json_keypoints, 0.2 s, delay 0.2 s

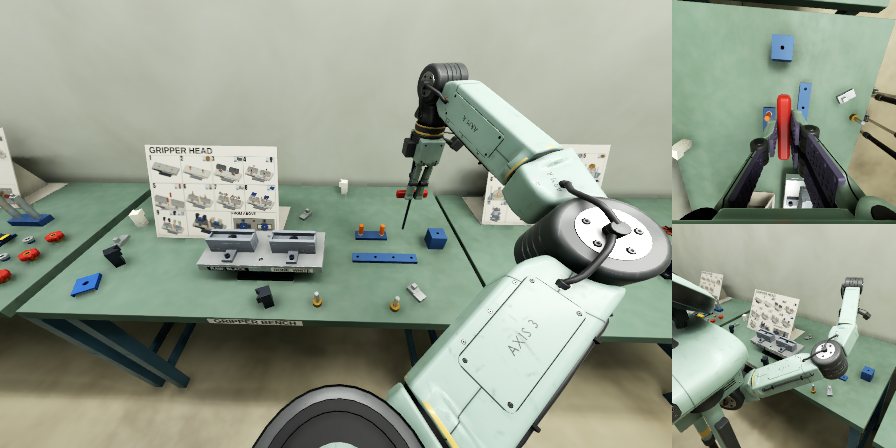R 758 -191 213, 0 1 -100, -100 -6 0, 15. Base. Head 1 41. Camera 240 2 539, 76 2 -65, 2 -100 0
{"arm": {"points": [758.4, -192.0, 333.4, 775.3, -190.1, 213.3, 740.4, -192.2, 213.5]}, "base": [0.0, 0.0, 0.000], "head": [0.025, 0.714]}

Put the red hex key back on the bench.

{"arm": {"points": [768.8, -280.5, 324.5, 779.2, -280.7, 204.6, 759.0, -281.3, 204.5]}, "base": [0.2, 0.2, 0.000]}
